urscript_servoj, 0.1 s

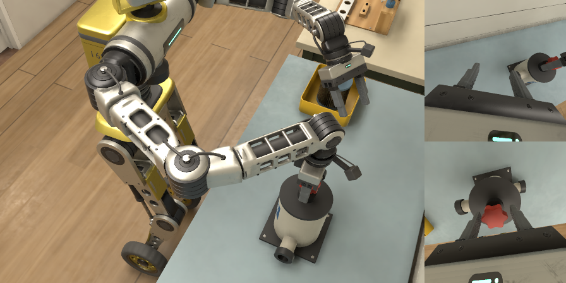R joints 89 32 -84 75 -93 94 -133, 537 -178 212, 0 0 -100, -6 -100 -1, 63. L joints 73 28 -59 93 -121 74 22, 584 48 286, 55 -38 -75, -57 -82 0, 66. Torso joints 448. Base. Camera 539 -800 1114, -23 57 -78, 93 38 0
servoj([1.5462, 0.5539, -1.4655, 1.3129, -1.6144, 1.6477, -2.3216]) # right
rq_move(110) # right
servoj([1.2804, 0.4803, -1.0296, 1.6224, -2.1064, 1.2969, 0.3927]) # left
rq_move(101) # left
set_torso([0.448])
set_base([0.000, 0.000, 0.0000])

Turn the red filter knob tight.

servoj([1.5503, 0.5504, -1.4702, 1.3126, -1.6173, 1.6496, -2.6945]) # right
set_base([0.000, 0.000, 0.0001])
